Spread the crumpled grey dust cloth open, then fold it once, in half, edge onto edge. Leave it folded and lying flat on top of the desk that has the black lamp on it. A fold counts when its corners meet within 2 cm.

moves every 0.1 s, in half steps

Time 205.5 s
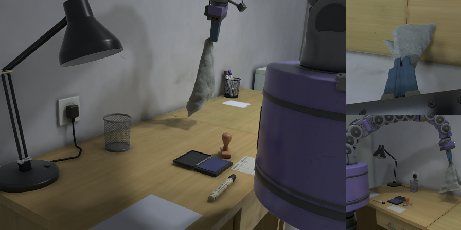C516 R542523588494597523465520409002e555444517

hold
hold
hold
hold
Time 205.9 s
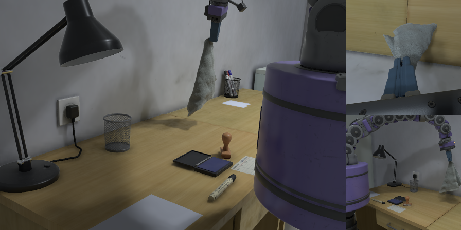C516 R542523588494597523465520409002e555444517

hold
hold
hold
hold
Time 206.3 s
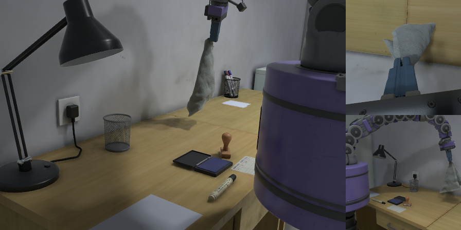C516 R542523588494597523465520409002e555444517

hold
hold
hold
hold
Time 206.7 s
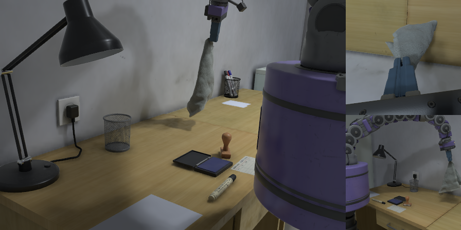C516 R542523588494597523465520409002e555444517

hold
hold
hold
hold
